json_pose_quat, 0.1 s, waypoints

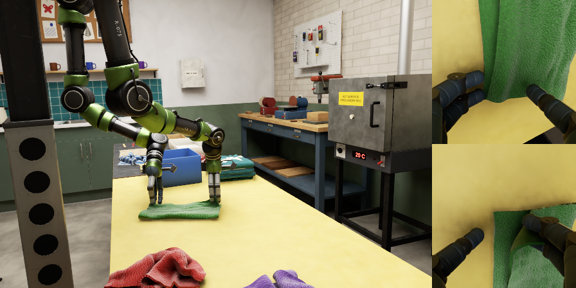R 435 -131 832, -15 -29 -94, -50 -80 33, 45, tips 0 -31 146, 12 29 147, -12 32 146. L 243 -19 832, -15 -30 -94, -50 -80 33, 46, tips 0 34 145, 12 -30 147, -12 -29 147. Base. Camera -110 -1116 1227, 49 86 -17, 87 -50 -4
{"right": {"position": [0.435, -0.131, 0.832], "rotation": [0.163, 0.949, -0.267, -0.031], "gripper": 0.045, "thumb": [0.000, -0.031, 0.146], "index": [0.012, 0.029, 0.147], "middle": [-0.012, 0.032, 0.146]}, "left": {"position": [0.243, -0.019, 0.832], "rotation": [0.165, 0.948, -0.270, -0.031], "gripper": 0.046, "thumb": [0.000, 0.034, 0.145], "index": [0.012, -0.030, 0.147], "middle": [-0.012, -0.029, 0.147]}, "base": [0.000, 0.000, 0.000]}

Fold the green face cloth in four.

{"right": {"position": [0.437, -0.129, 0.832], "gripper": 0.053, "thumb": [0.000, -0.035, 0.146], "index": [0.012, 0.034, 0.147], "middle": [-0.012, 0.034, 0.147]}, "left": {"position": [0.244, -0.017, 0.832], "rotation": [0.160, 0.949, -0.272, -0.026], "gripper": 0.053, "thumb": [0.000, 0.036, 0.146], "index": [0.012, -0.034, 0.146], "middle": [-0.012, -0.035, 0.147]}}
